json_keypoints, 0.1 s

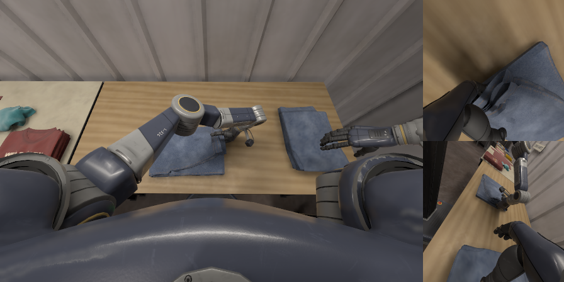R 274 -481 1042, 0 0 -100, 27 96 0, 96, tips 15 -12 123, 21 106 124, 4 107 126, -12 107 122, -28 105 102. L 400 -22 887, 1 94 -33, 0 33 94, 57, tips 15 -10 124, 21 -83 126, 4 -83 125, -12 -84 121, -27 -85 109. Base. Head 0 66. Camera 92 -3 1537, 41 0 -91, 0 -100 0
{"right": {"points": [273.6, -481.2, 1162.0, 258.0, -537.2, 1042.0, 289.2, -425.5, 1042.0], "thumb": [15.3, -12.3, 123.0], "index": [21.1, 106.0, 124.1], "middle": [3.7, 106.6, 125.6], "ring": [-12.4, 107.2, 121.7], "little": [-27.6, 104.7, 101.8]}, "left": {"points": [398.8, -135.4, 926.4, 399.5, -9.3, 923.3, 399.5, -34.9, 850.2], "thumb": [15.0, -10.4, 124.3], "index": [21.4, -82.7, 125.7], "middle": [4.3, -83.0, 125.4], "ring": [-12.1, -83.9, 121.2], "little": [-27.0, -85.4, 109.2]}, "base": [0.0, 0.0, 0.000], "head": [0.002, 1.150]}

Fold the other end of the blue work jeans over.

{"right": {"points": [273.7, -481.2, 1161.9, 258.0, -537.1, 1042.0, 289.3, -425.4, 1041.9], "thumb": [15.0, -11.7, 123.3], "index": [21.0, 106.6, 124.6], "middle": [4.0, 106.4, 125.9], "ring": [-12.4, 107.2, 121.1], "little": [-27.6, 104.8, 101.7]}, "left": {"points": [398.6, -147.5, 930.8, 399.9, -21.5, 924.6, 399.7, -49.2, 851.7], "thumb": [14.8, -10.3, 124.5], "index": [21.4, -82.4, 125.7], "middle": [4.4, -83.8, 125.3], "ring": [-12.1, -84.4, 121.2], "little": [-26.9, -85.8, 109.2]}}
